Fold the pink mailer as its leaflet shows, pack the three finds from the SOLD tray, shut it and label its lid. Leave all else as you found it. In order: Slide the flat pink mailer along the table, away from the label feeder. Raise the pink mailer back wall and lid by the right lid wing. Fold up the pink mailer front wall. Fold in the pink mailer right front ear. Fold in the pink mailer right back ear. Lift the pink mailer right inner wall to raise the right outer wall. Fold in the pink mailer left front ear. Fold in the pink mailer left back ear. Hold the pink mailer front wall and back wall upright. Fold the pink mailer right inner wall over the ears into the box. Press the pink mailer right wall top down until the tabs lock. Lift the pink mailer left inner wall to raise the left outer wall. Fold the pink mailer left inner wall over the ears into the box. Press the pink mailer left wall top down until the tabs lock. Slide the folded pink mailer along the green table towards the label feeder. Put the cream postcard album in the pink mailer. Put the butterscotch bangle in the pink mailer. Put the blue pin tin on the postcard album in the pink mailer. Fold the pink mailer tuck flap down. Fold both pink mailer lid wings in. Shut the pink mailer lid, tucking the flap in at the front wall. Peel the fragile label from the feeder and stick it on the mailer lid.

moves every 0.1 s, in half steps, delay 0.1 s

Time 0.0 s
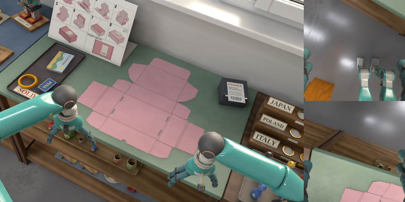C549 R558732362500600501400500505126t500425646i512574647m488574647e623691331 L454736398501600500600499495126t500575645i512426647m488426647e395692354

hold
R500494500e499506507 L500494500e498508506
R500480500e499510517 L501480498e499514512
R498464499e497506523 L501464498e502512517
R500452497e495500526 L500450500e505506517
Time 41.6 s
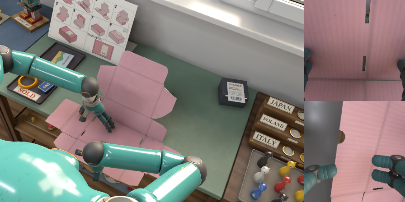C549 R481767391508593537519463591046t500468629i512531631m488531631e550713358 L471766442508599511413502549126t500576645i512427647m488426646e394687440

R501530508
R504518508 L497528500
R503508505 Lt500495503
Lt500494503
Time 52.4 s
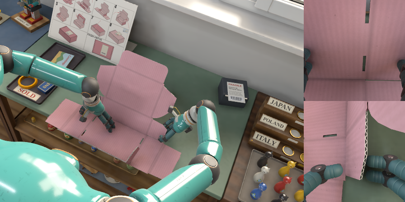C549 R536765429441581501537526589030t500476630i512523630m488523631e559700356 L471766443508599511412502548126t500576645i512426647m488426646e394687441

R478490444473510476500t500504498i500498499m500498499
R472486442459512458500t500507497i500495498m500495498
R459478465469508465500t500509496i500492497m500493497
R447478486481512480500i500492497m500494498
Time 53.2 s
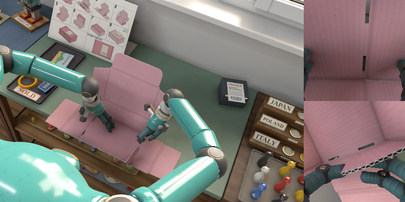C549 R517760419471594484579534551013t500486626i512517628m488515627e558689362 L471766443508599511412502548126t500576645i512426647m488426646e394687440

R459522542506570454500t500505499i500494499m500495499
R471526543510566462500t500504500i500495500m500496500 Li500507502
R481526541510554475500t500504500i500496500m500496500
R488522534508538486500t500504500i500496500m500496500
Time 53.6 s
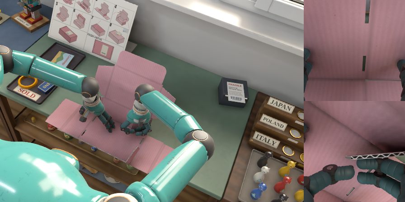C549 R509764428496600497600504506000t500493624i512510626m488510627e549687371 L471766443508599511412502548126t500576645i512426646m488426646e394687441

R495516522505520494500t500504500i500495500m500495500
R499506507502504501500t500504500m500496500
R508488483495474516500t500493505i500503504m500503504
R519470459488440531500i500504504e544490466
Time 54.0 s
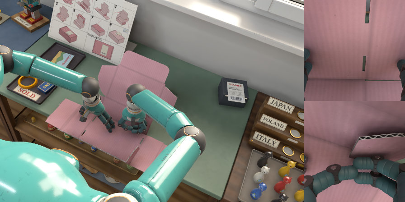C549 R508766431498600499600502496000t500496625i512506627m488506627e549688370 L471766443508599512412501548126t500576645i512426646m488426646e394687441

R533472455490428535500
R524486476497456523500i500503502
Ri500501501 Li500507503
hold
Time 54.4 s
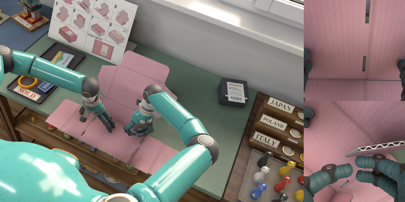C549 R513761424481598491592521532004t500489629i512510631m488509630e556687364 L471766443508599512412502548126t500576645i512426646m488426646e394687440

R500502503 L500502503500500500500
R502502501500500500500 Li500508503
R502500501 Li500507503
hold
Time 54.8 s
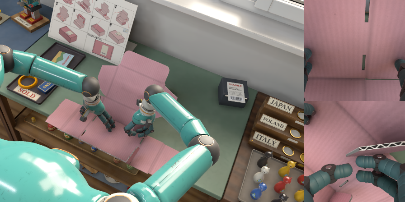C549 R513761424481598491592521532004t500489629i512510631m488510630e556688364 L471766443508599511412501548126t500572647i512428647m488426646e394687441

Lt500497501i500504502
R500502500499498502500
R508500493499488507500 Lt500498501i500503501
R517498485500476513500i500500499 Li500502500
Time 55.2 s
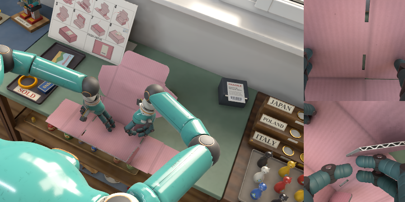C549 R513761424480598490591522534004t500489629i512510631m488510630e556688364 L471765443508599512412501548126t500572647i512429648m488426646e394687441

R522496479502468517500 Lt500499500
R525496479502464520500 Li500501500
R543502481514450524500 Lt500499500
R566508481530436529500e540532440 Lt500499500i500501500
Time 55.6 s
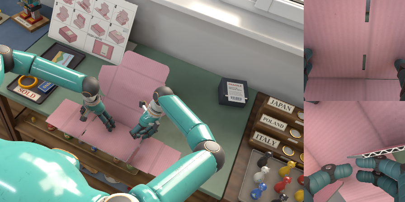C549 R518759420471595487576532557004t500489629i512510630m488510630e561690357 L471765443508599512412501548126t500572647i512428647m488426646e394687441

R567508476542426521500e543528429 Lt500500501i500499500
R549504470549424503500 Lt500500501
R533496468554426489500 Lt500499500
R530498465555426485500t500499500i500501500m500502500 Lt500500499
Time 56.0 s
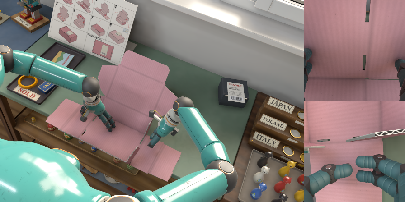C549 R530760414467594499531511594004t500489629i512510630m488510630e571692341 L471766443508599512412501548126t500573647i512428647m488426646e394687441

R524500463548428487500t500491500i500510500m500510500 Lt500501499i500499499
R513506457536430490500t500483501i500516501m500516500 Li500499499
R503508454529432492500t500481500i500519500m500517500 Lt500501500
R499508453525432494500t500487500m500514500e514488453 Li500498499
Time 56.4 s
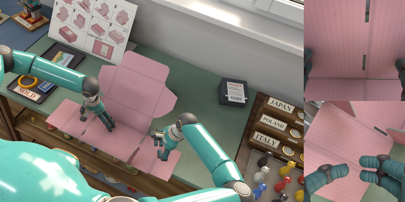C549 R534760406472595515478479595026t500478630i512520631m488520631e576691327 L471766443508599512412501548126t500573646i512428647m488426646e394687441

R498508450525432494500m500508500e513484454
R500508452525432494500i500503500
R498508450523432493500 Li500498500
R499506453523432493500
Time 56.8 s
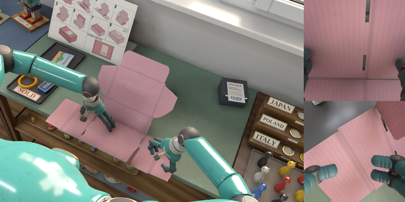C549 R534762396469594517439467572045t500468629i512530630m488530631e578688319 L471766443508599512412501548126t500573646i512426646m488426646e395687441

R499506466517450495500
R500504484508478499500
Lt500501499
hold
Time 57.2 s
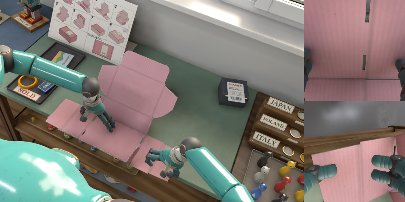C549 R534763389467593517417463541046t500468630i512531630m488531631e579687313 L471766443508599512412501548126t500573646i512425647m488426646e394687441

hold
Lt500501500i500501500
hold
R498498499
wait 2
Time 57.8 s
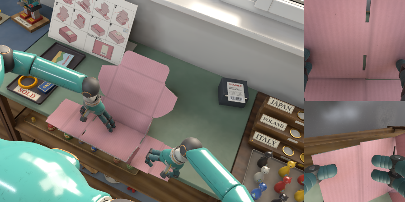C549 R533762389467593517417463541046t500468630i512531630m488531631e579687313 L471766443508599512412501548126t500574646i512426646m488426646e394687441

R504504498
R529514480 L497508500
R553528463 L497512500
R542542472 L497516500i500501500
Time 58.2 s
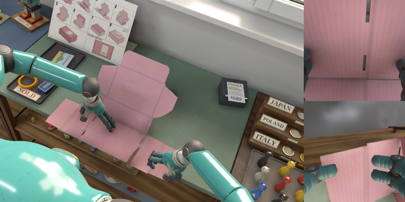C549 R537764386467593517417463541046t500468630i512531630m488531631e579686311 L471766443508599512412501548126t500574646i512426646m488426646e395687441

R513552493 L497520500
R489540507 L496524502t500499500
R479518511 L496528502
R473498515 Lt500498501
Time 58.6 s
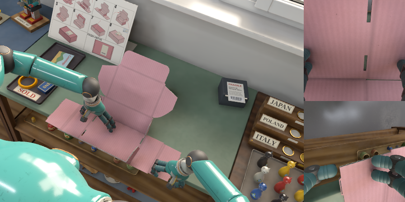C549 R539773384467593517417462541045t500468630i512531630m488530630e579690309 L471766443508599512412502548126t500576645i512426646m488426646e395688440

R469486516 Li500501501
R475460519e502482517 Lt500497502
R482434519 L493528502t500496502
R476416527
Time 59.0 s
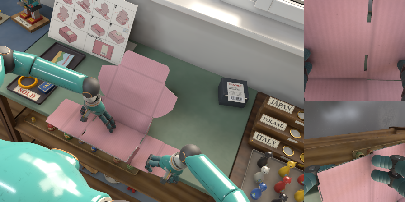C549 R533765387467593517417463541046t500468630i512531630m488531631e579687312 L471766443508599512412502548126t500576645i512426646m488426646e395688440

R463412540 Li500501501
R450416550
R439426554 Lt500496502
R427438557
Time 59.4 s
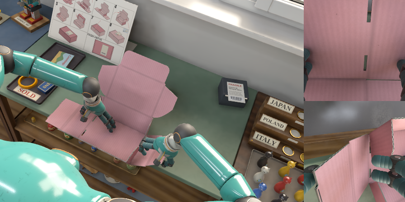C549 R523747397467593517417462541046t500467630i512531630m488531631e578684322 L471766443508599512412501548126t500575645i512425646m488426646e395688440

R423454556
R428474550t500501499e474502579
R438490543t500502499 Lt500496501i500502501
R443498539500498500500
